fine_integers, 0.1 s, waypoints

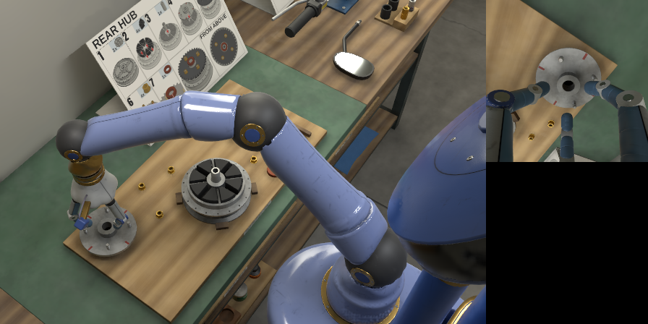R 566 223 100, -1 0 -100, 100 7 -1, 54, tips 0 -35 146, 30 18 147, -30 17 146. Camera -63 538 1157, 37 -46 -80, -77 -63 0
56610,22274,9961,-21363,-22966,49,5351,0,-3479,14622,3031,1751,14679,-2982,1729,14642

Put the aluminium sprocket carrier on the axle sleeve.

56656,22562,9838,-21356,-22997,-81,5386,0,-3488,14621,3037,1760,14673,-2983,1772,14635
